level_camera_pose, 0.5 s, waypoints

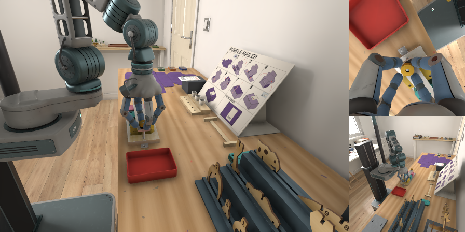R -83 305 544, 0 100 0, -44 0 90, 34, tips 0 -26 157, 27 0 158, 0 27 157, -27 0 158. Base. Camera 1186, 2 46 89, 100 -5 0
R479576386500600500456500590034t500500500i500500500m500500500r500500500 B500500500

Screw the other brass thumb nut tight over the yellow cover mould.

R479576386500600500412500547033i499500500
